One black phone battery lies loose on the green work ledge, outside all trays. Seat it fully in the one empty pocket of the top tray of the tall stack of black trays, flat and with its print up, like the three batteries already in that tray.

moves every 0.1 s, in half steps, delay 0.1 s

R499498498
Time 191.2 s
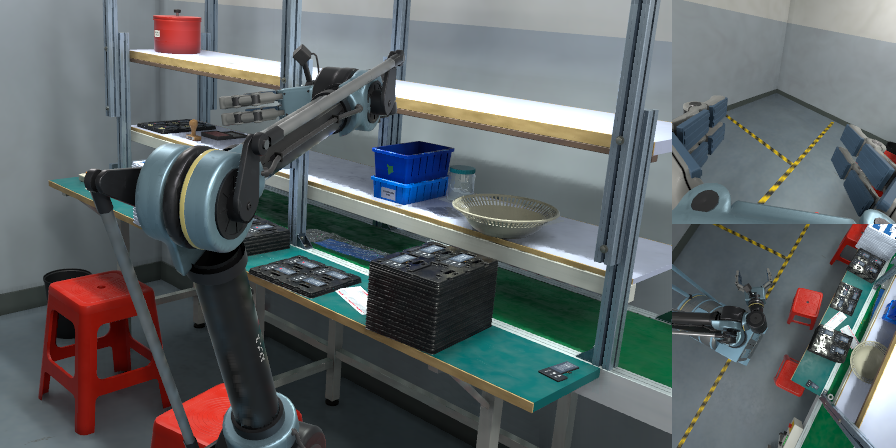C516 R461552612404518519521507598120

R509506501503502497500
R527518504507504489500
R549536506512506481500
R572550511516508473500
R586558515519510468500
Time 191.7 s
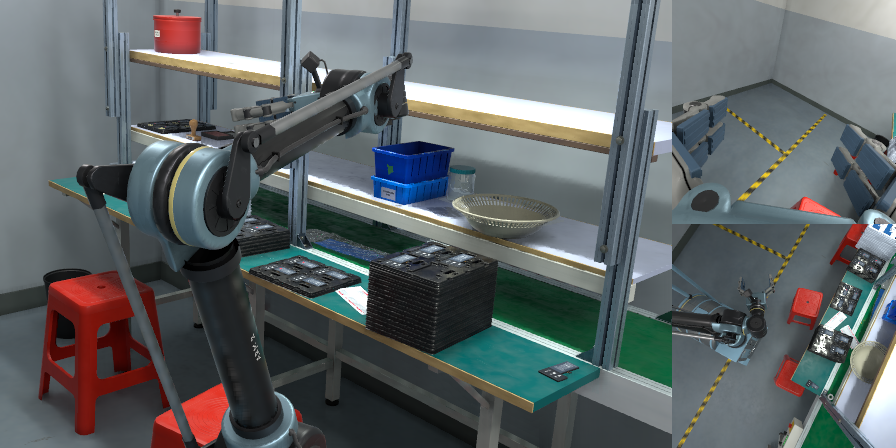C516 R468557613406525524524498597120

R590560516520510466500
R587562514519508464500
R587562514517506464500
R590562516517506463500
R592562515517506463500
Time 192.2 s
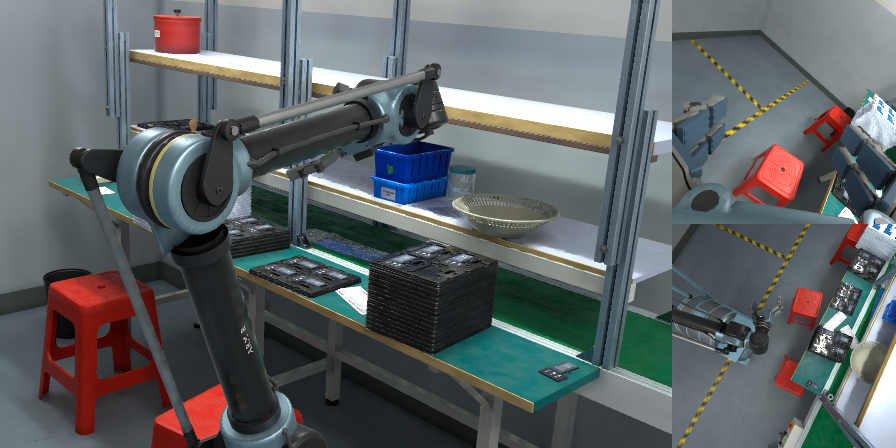C516 R489571617417543535527476593120

R589562514514504461500
R589562514514504461500
R589562514514504459500
R591560513512502460500
R592560515510502461500
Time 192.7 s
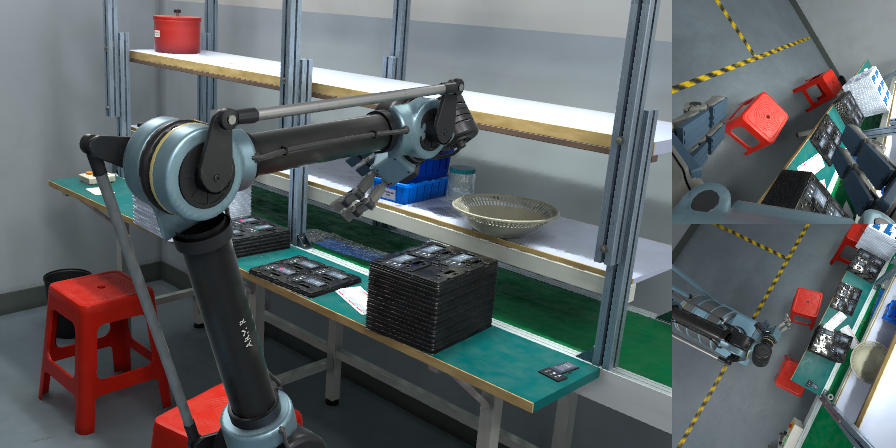C516 R515589621437563546518454587120

R592560515509502459500
R589562514509500459500
R591560513509500459460
R593560512507500458460
R591560513505500458460
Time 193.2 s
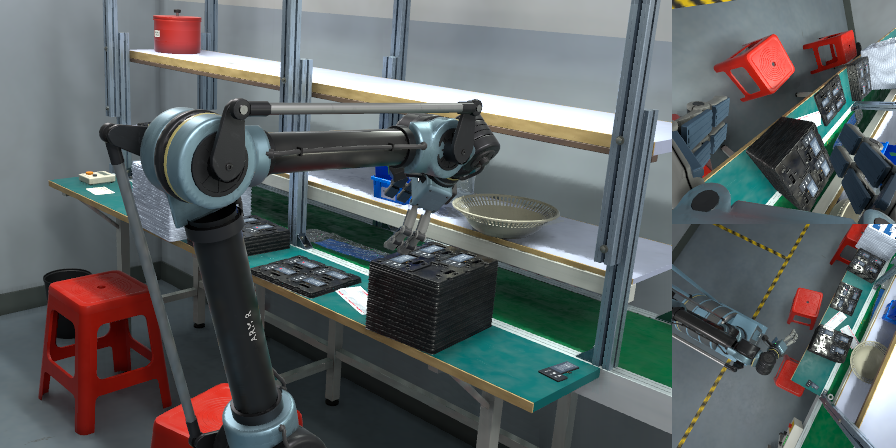C516 R537604625458574552501443582117

R592560515505500458460
R591560513503498459471
R591560513502498457500
R592560515500498458500
R591558513498498458500
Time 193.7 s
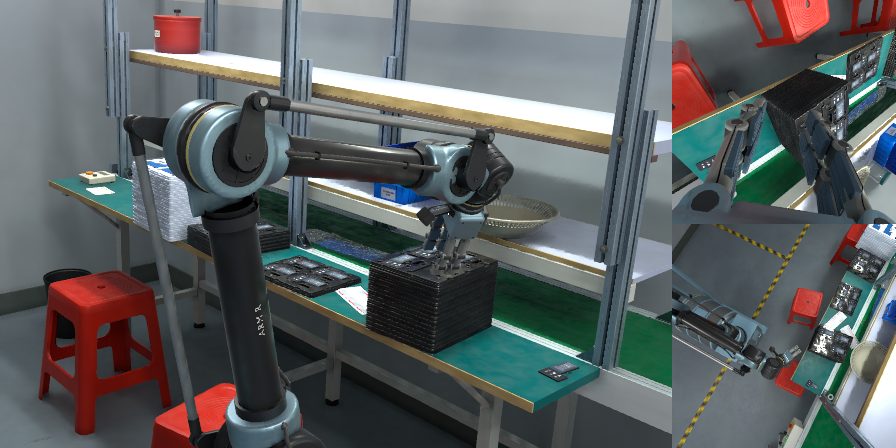C516 R563621630487583555477444580048

R592558515498498458500
R590558516496498459500
R590560516496498459500
R590560516494498458500
R589560514492498458500
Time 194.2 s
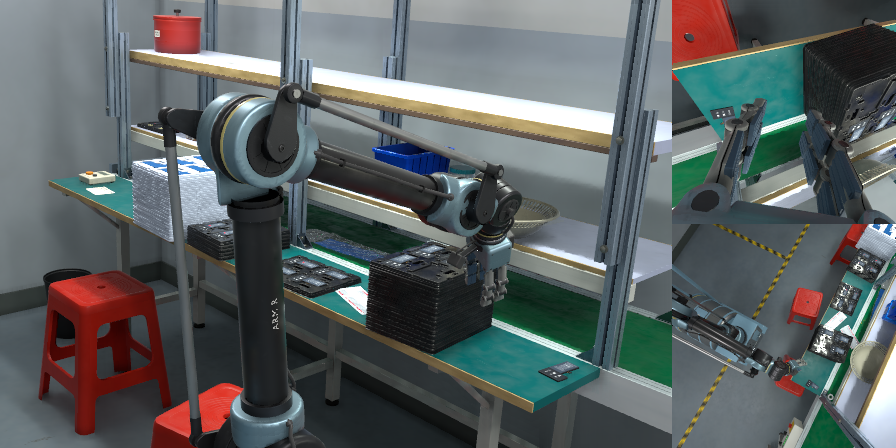C516 R584636634512584553459455579048

R588560516490498459500
R589560518491498461500
R587560519489498462500
R585562519486498460500
R575556521488498464500
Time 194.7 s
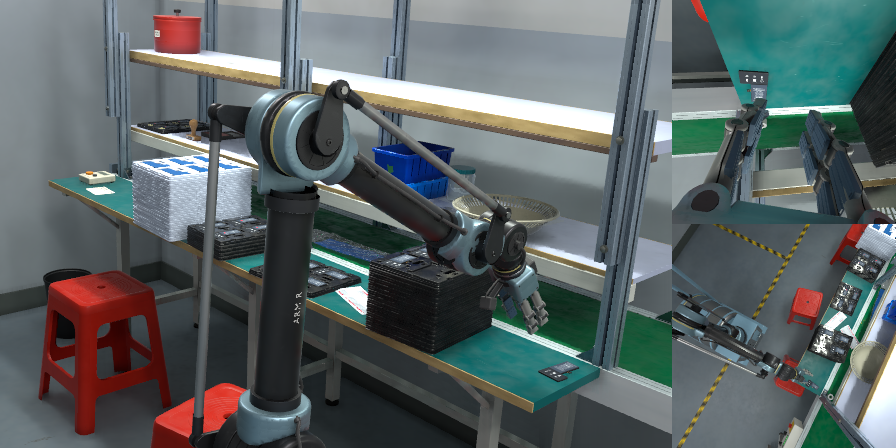C516 R610654639541578547444481581048

R560546520488500472500
R543534515491500480500
R527524512493500486500
R513512506497500491500
R503504503
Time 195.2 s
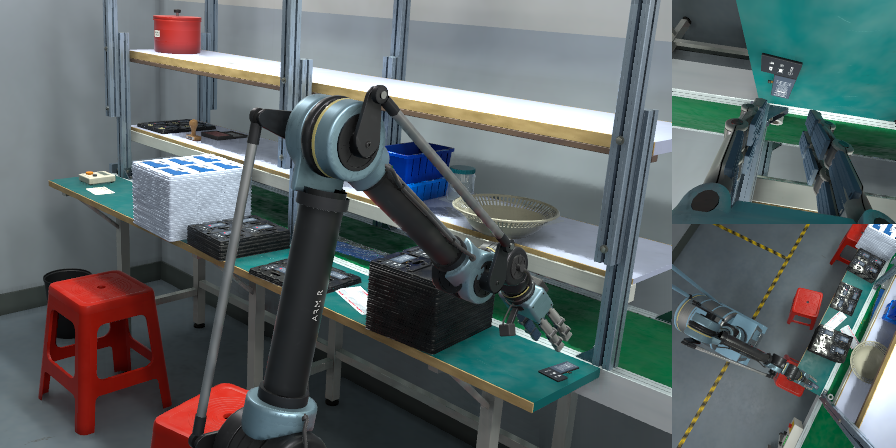C516 R623664643556572542441499581048

hold
hold
hold
hold
R497496499
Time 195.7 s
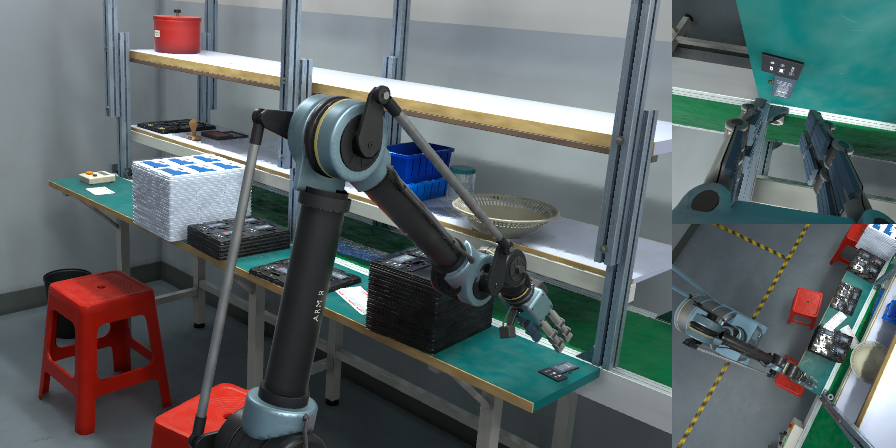C516 R623665643557571541441500581048

R497494499
hold
hold
R499500498
R509514501
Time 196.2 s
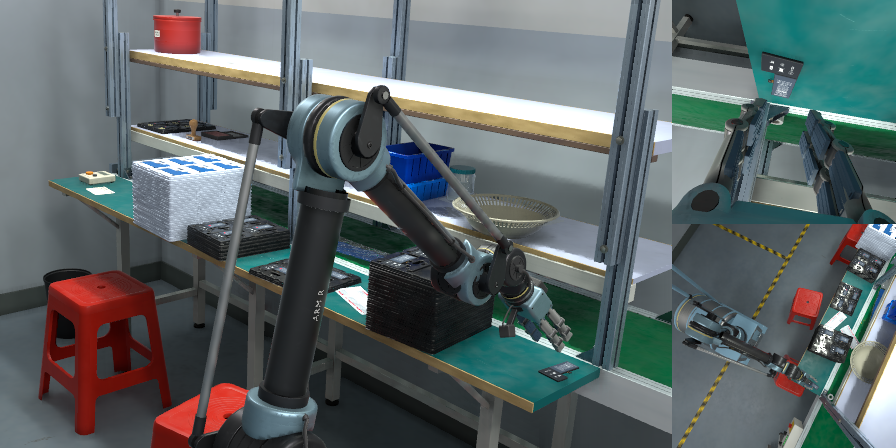C516 R623664643557571541441500581048

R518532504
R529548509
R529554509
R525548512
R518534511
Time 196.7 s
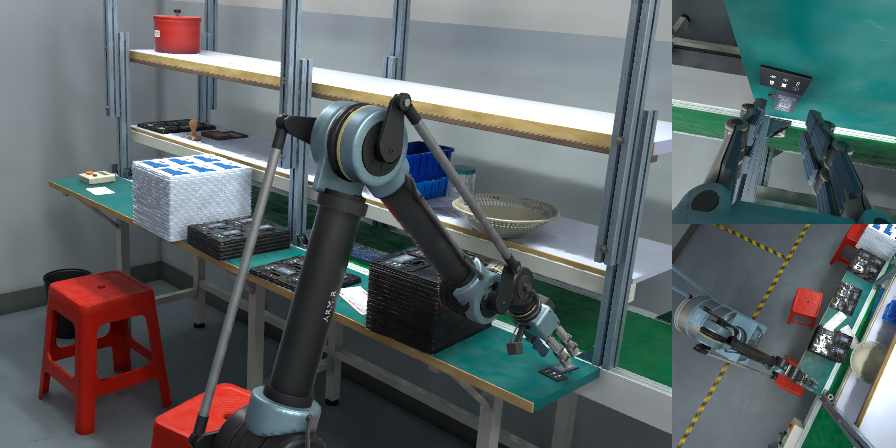C516 R629675646557571542441500581048

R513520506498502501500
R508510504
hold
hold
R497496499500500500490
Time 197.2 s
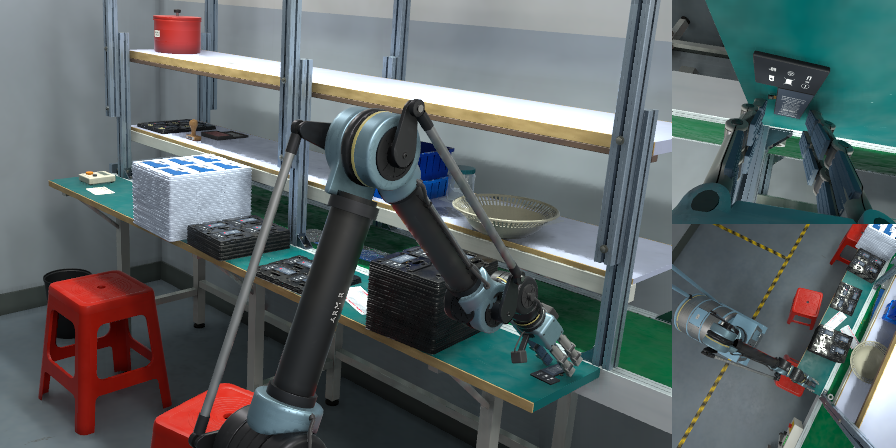C516 R631680647557571541442500581048

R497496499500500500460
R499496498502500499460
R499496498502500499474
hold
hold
